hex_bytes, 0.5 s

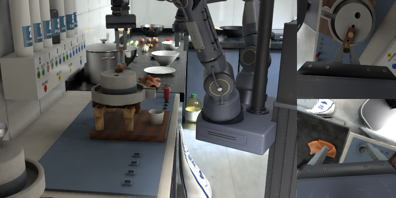R 164 324 1904, -1 100 0, 29 0 -96, 110. L -105 247 1450, 0 100 1, -99 1 -16, 16. Base. Camera 565, 0 30 95, 100 0 0

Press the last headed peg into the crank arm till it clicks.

7FB8018008008008000008238328B17FF801818FF0800800800
